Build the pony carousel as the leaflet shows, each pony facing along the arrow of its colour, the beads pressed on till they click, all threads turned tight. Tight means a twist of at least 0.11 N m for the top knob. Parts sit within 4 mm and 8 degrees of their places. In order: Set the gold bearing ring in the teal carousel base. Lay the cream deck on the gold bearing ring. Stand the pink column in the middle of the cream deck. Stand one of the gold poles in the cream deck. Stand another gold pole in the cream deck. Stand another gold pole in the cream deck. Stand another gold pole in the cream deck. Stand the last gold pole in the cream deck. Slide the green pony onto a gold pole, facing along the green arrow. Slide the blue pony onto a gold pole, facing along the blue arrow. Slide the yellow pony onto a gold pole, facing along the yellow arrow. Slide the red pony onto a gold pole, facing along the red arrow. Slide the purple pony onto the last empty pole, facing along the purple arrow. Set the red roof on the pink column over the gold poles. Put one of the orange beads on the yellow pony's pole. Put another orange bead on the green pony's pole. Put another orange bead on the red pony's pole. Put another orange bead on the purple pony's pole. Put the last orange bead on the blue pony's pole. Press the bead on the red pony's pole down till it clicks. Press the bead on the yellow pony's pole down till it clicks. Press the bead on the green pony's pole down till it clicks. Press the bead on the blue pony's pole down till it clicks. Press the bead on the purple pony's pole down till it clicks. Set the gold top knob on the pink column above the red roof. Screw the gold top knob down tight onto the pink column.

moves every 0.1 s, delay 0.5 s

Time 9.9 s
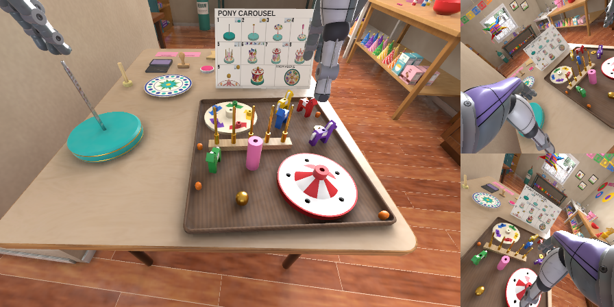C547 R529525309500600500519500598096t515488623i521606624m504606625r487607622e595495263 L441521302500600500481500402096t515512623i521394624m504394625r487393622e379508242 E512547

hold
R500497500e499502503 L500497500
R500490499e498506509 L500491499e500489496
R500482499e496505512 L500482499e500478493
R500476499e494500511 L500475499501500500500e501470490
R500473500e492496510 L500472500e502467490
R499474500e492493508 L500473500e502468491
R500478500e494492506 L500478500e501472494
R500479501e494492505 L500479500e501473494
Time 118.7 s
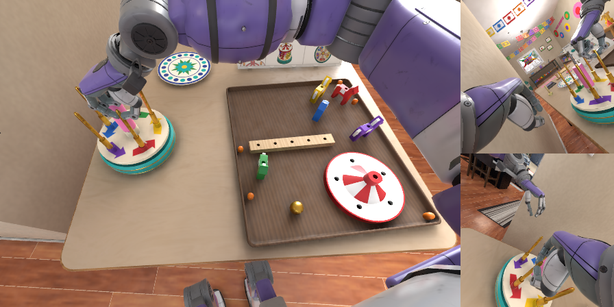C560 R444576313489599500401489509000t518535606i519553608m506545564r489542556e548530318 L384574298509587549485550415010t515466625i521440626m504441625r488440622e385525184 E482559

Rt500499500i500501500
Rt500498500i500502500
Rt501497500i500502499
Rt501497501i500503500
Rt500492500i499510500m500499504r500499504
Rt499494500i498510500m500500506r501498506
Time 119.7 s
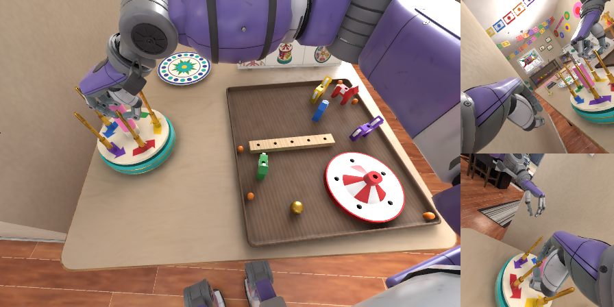C560 R444575313489599500401489509005t518531607i519557608m506545564r489542556e548530318 L384574298509587549485550415010t515466625i521440626m504441625r488440622e385525184 E482559

R503473500
R507472499m500500501
R513481498499500500500
R517494497498500499500e516494499
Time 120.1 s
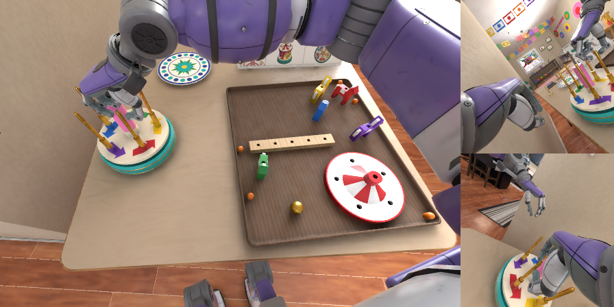C560 R444575313489599500401489509013t518527606i517566608m506544572r490540564e548529318 L384574298509587549485550415010t515466625i521440626m504441625r488440622e385525184 E482559

R513501499498500499500
R506501499
hold
hold
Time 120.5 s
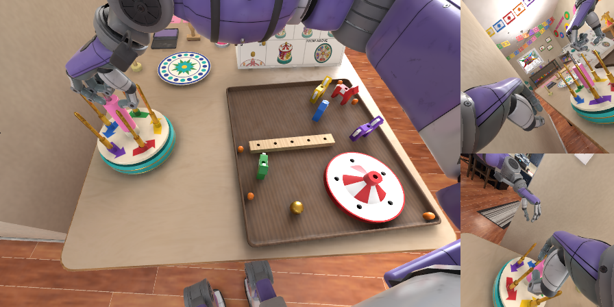C560 R446564313489599500401489509013t517527607i517567608m506543574r490540566e550524318 L384574298509587549485550415010t515466625i521440626m504441625r488440622e385525184 E482559

hold
Rt500498503i500503504m500500503r500500501
Rt500489512i499514514m499504520r500498512
Rt501477517i501528516m498525542r498509538
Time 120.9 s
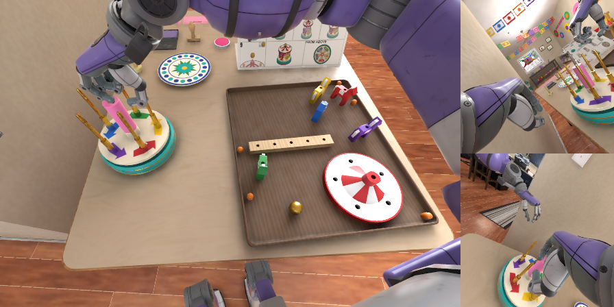C560 R450565312490599498401490509013t517527607i517567608m506543574r490540566e554525318 L384575298509587549485550415010t515466625i521440626m504441625r488440622e385525184 E482559

Rt501469513i503531510m498549545r497538552
Rt498473504i505519502m499556527r496564539
Rt497484499i503510499m500533508r499555515
Rm500517500r501526501
Rr501510498
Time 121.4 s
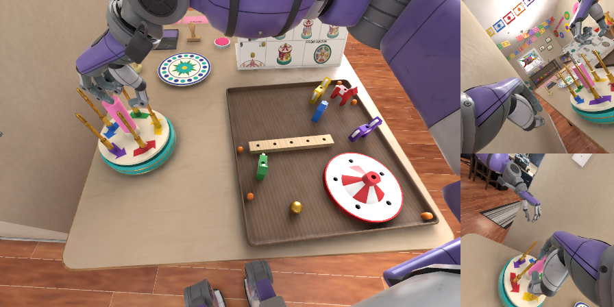C560 R450565312490599498401490509026t518520615i516577619m506545588r490538574e553525318 L384575298509587549485550415010t515466625i521440626m504441625r488440622e385525184 E482559

hold
R503500500t500503501i500493502m500497500r500498499
R513499499499500500500t500508501i500487501m500491499r500490500
R525500497497500499500t500511501i500486501m500489500r500487500
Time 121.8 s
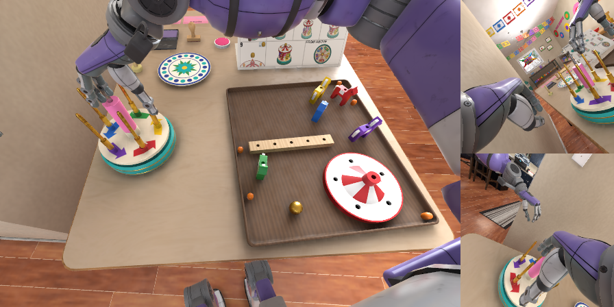C560 R450565312490599498401490509096t516489623i521604624m504600626r487601623e553525318 L384575298509587549485550415010t515466625i521440626m504441625r488440622e385525184 E482559

R539506496496500499500t500512501i500490500m500489500r500487500
R547513495495499498500t500511500i500489500m500488500r500487500
R551518494495499498500t500511500i500489500m500488500r500487500e548510488
R552521494495499498500t500510500i500490500m500488500r500494500e548509484
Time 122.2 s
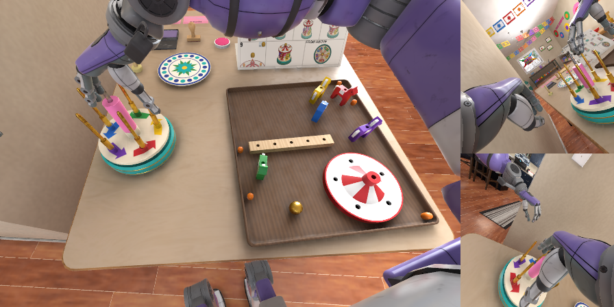C560 R451565312490599498401490509096t515490624i521601625m504603626r488603621e556525318 L384575298509587549485550415010t515466625i521440626m504441625r488440622e385525184 E482559

R553523494495499498500t500510500i500496500m500495500r500495500e550509479
R553523494494499498500t500503500i500497500m500495500r500497500e546508476
R551523494494499498500t500502500r500497500
R552523494495499498500i500498500m500499500
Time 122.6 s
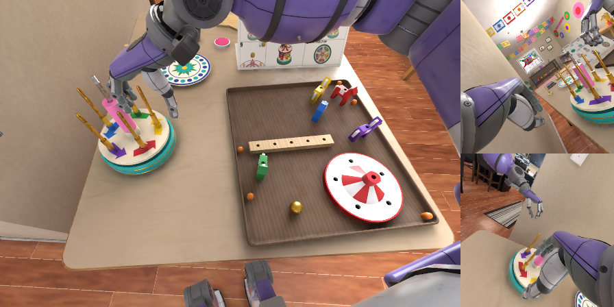C560 R467568310492599492401492509066t515505625i521585626m504588625r488585621e573528315 L384575298509587549485550415010t515466625i521440626m504441625r488440622e385525184 E482559

R552522494495499498500t500506499i500496499m500499499
R552523494494499498500t500502500i501500500m500499500
R549522494495499498500t500501500i500501500
R542521495496500498500i500502500
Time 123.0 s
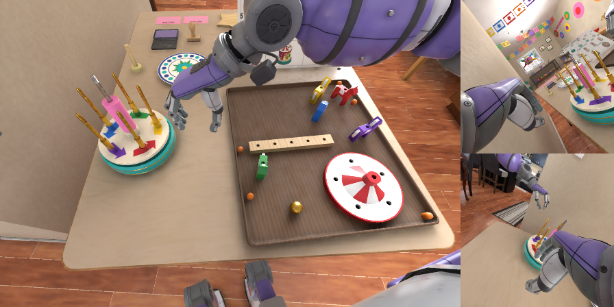C560 R490577308494599485401495509049t515514625i521578626m504579625r488578621e593532305 L384574298509587549485550415010t515466625i521440626m504441625r488440622e385525184 E482559

R529520497497500498500
R516518499
R506511499499499499500
hold
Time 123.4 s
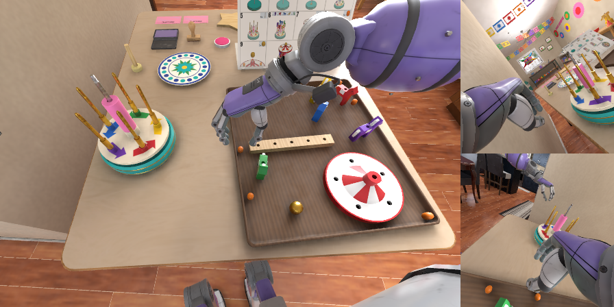C560 R511586305496597478400498508044t515517624i521576625m504577625r488578621e609533291 L384574298509587549485550415010t515466625i521440626m504441625r488440622e385525184 E482559

R500500500
hold
R500501500t500504500i500497500m500496500r500497500
R500507500t500505500i500495500m500495500r500495500
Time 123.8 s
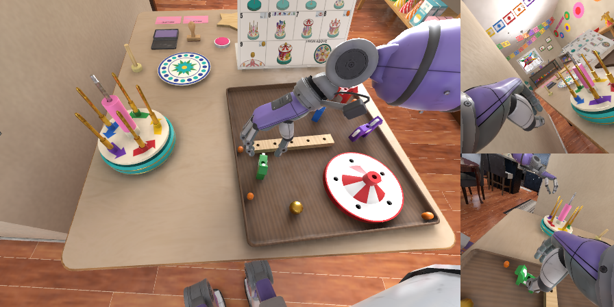C560 R522594304498597475400500508045t515517625i521577625m504577625r488578621e613533286 L384574298509587549485550415010t515466625i521440626m504441625r488440622e385525184 E482559

R500514500t500505500m500495500r500495500
R500518500t500505500i500495500m500495500r500495500
R500519500t500505500i500496500m500495500r500495500
R500518500t499505500i500496500m500495500r500495500e497502504
R500515500t499505500i500495500m500495500r500495500
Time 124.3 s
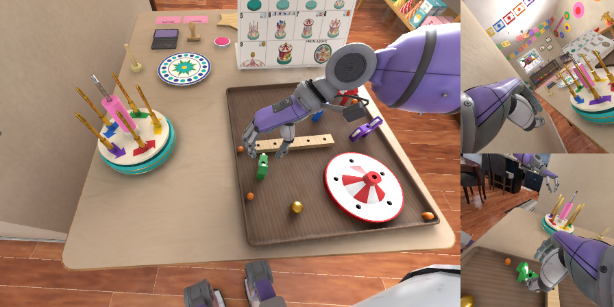C560 R522596304498597475400500507039t515519625i521574625m504573625r488575621e613534286 L384574298509587549485550415010t515466625i521440626m504441625r488440622e385525184 E482559

R499511500t500505500m500495500r500495500
R500507500t500505500i500495500m500495500r500495500
Rt500505500i500495500m500495500r500495500
Rt500501500i500495500m500497500r500495500
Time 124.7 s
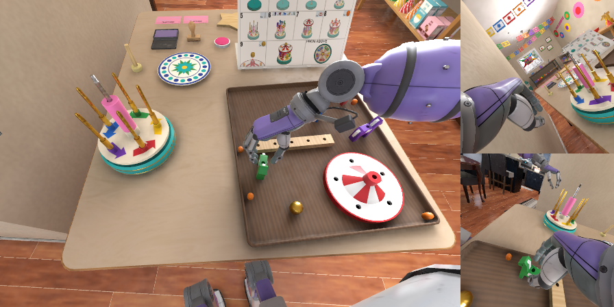C560 R522603304498597474400500507028t515525625i521569625m504567625r488568621e611536287 L384574298509587549485550415010t515466625i521440626m504441625r488440622e385525184 E482559

Rt500506498i500498499m500498499r500495500
Rt501514496i500495498m500497498
Rt502522492i500491496m500495497
Rt502522492i499489496m500494497r500497499
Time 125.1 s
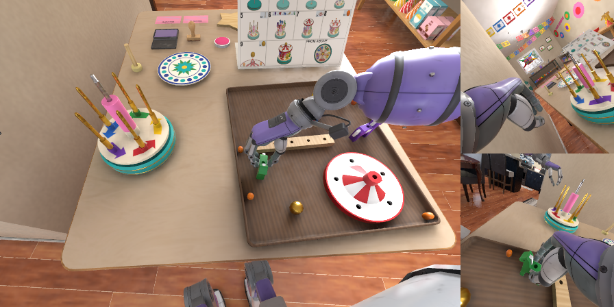C560 R522606304498597475400500507018t515530625i521563626m504562626r488562621e611536288 L384574298509587549485550415010t515466625i521440626m504441625r488440622e385525184 E482559

R500498500i499488496m500493497r500496498
R500495500t501520493
R500492500t500520493i500487496
R500490500r501498499
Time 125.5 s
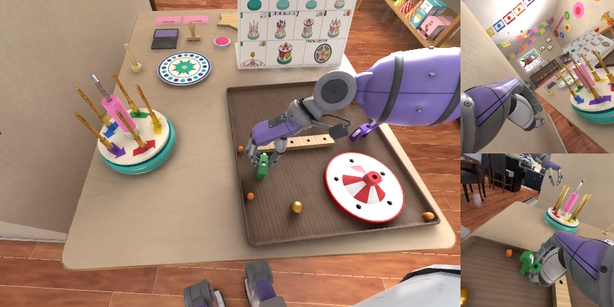C560 R522606304498597475400500507015t516532624i521563625m504561625r487559622e611536288 L384574298509587549485550415010t515466625i521440626m504441625r488440622e385525184 E482559

R500489500
R500489500
R500493500
R500497500
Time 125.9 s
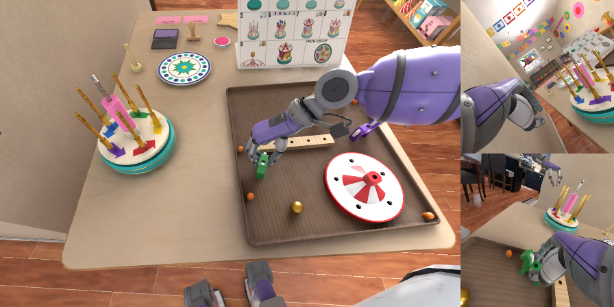C560 R522604304498597475400500507015t516532624i520563625m503561625r487558621e611536288 L384574298509587549485550415010t515466625i521440626m504441625r488440622e385525184 E482559

hold
hold
R490493504500504500500
R480485509500509500500t499520493m501494498
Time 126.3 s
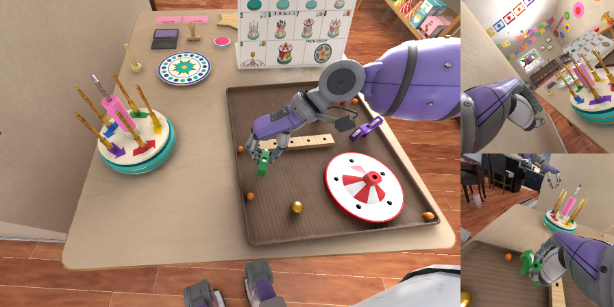C560 R522600304498597475400500507015t516532624i521563625m503561625r488558621e612535287 L384574298509587549485550415010t515466625i521440626m504441625r488440622e385525184 E482559

R469477513500512500500
R463472517500515501500
R459469518500517501500
R457468519500518501500
R456468519500518501500e470491527
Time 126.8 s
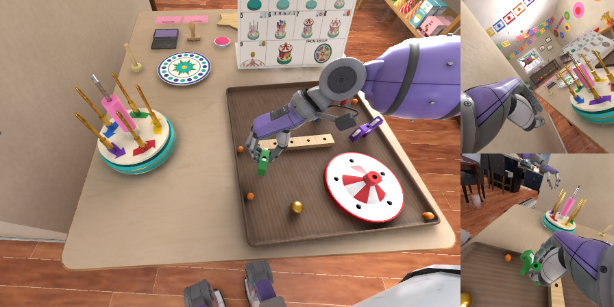C560 R520598305497597475401500511015t516532624i521563625m503561625r488558621e610535289 L384574298509587549485550415010t515466625i521440626m504441625r488440622e385525184 E482559

R456467520500518501500e467488527
R457467519500518501500
R457468519501519501500t498520493r500498499
R456467519501519501500
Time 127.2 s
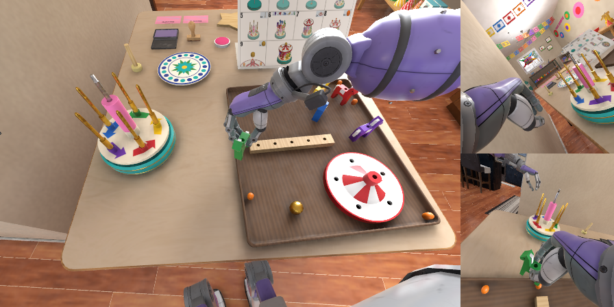C560 R504587312491597476405500532015t516532624i521563625m504561625r488558621e601533298 L384574298509587549485550415010t515466625i521440626m504441625r488440622e385525184 E482559

R455467519501519501500
R456468519500518501500
R455469519500518501500e450479513
R454475520501519501500
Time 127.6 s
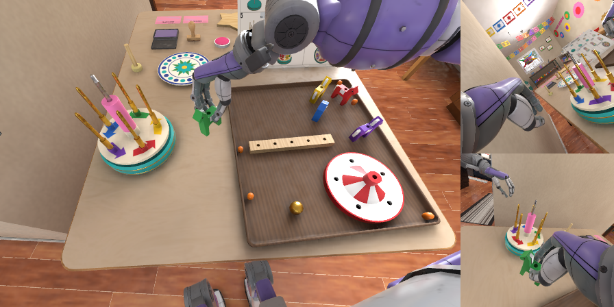C560 R486573320484596479417499555015t516532624i521563625m504561625r488558621e586529309 L384574298509587549485550415010t515466625i521440626m504441625r488440622e385525184 E482559

R453484520501520501500
R452495520501520500500
R452501521501520500500
R457509519501518500500
